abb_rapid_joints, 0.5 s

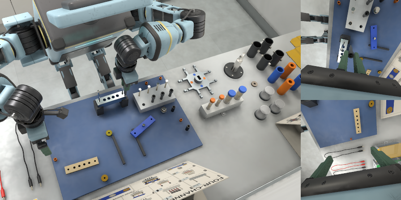R joints 154 52 -95 92 110 -107 -42, 513 -320 243, 0 1 -100, 99 -10 0, 110. L joints 147 18 -87 104 -66 95 -8, 423 23 193, 0 0 -100, 100 -9 0, 16. Torso joints 300. Base. Camera 943 -278 1066, -41 34 -85, 50 86 11
T_ROB_R: MoveAbsJ [154.4,51.9,-95.4,91.9,110.2,-107.5,-41.7], vmax, fine, tool0;
T_ROB_R: g_MoveTo 110.0;
T_ROB_L: MoveAbsJ [147.1,18.1,-86.7,103.6,-66.2,94.7,-8.0], vmax, fine, tool0;
T_ROB_L: g_MoveTo 16.5;
Set_torso [299.7];
Set_base [0.0,0.0,0.0];

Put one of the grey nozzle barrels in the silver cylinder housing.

T_ROB_R: MoveAbsJ [154.4,51.9,-95.4,92.0,110.2,-107.4,-41.7], vmax, fine, tool0;
T_ROB_L: MoveAbsJ [147.6,6.1,-87.0,100.3,-66.0,90.8,-0.1], vmax, fine, tool0;
T_ROB_L: g_MoveTo 13.3;
Set_base [-0.1,0.2,0.0];
